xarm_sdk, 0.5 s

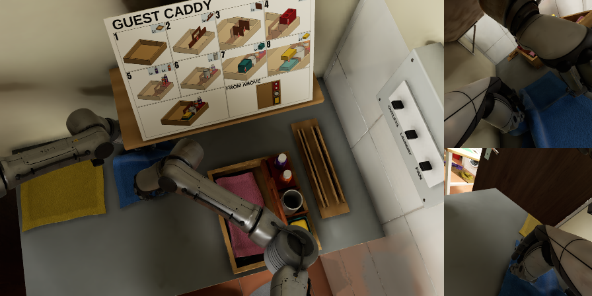R 583 99 906, -1 3 -100, -36 93 4, 7, tips 17 39 134, 25 62 135, 6 62 135, -11 62 131. L 718 149 922, 5 0 -100, -35 94 -2, 0, tips 18 -47 131, 26 -64 136, 6 -63 135, -11 -58 132. Base. Camera 323 -122 2083, 34 3 -94, 11 -99 1
right.set_servo_cartesian([583.2, 98.7, 905.6, 177.9, 0.0, -159.2])
right.set_gripper_position(55)
right.move_thumb(16.7, 38.9, 133.9)
right.move_index(24.6, 61.8, 134.7)
right.move_middle(6.1, 62.0, 135.1)
right.move_ring(-11.1, 62.2, 131.5)
left.set_servo_cartesian([718.4, 149.3, 922.4, -178.9, 2.4, -159.3])
left.set_gripper_position(2)
left.move_thumb(18.3, -47.3, 131.4)
left.move_index(26.1, -64.5, 135.5)
left.move_middle(6.4, -63.0, 135.2)
left.move_ring(-11.1, -57.7, 131.5)
base.move(0.0, 0.0, 0.0)

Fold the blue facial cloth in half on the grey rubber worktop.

right.set_servo_cartesian([610.9, 107.8, 885.6, 178.0, 0.2, -159.2])
right.set_gripper_position(168)
right.move_thumb(15.2, 30.8, 133.9)
right.move_index(24.6, 71.0, 134.8)
right.move_middle(6.1, 70.2, 135.0)
right.move_ring(-11.1, 71.4, 131.5)
left.set_servo_cartesian([737.7, 155.8, 912.9, -178.9, 2.5, -159.3])
left.set_gripper_position(0)
left.move_thumb(19.8, -66.8, 121.8)
left.move_index(22.4, -47.5, 128.8)
left.move_middle(6.1, -54.7, 131.3)
left.move_ring(-11.1, -58.0, 131.5)
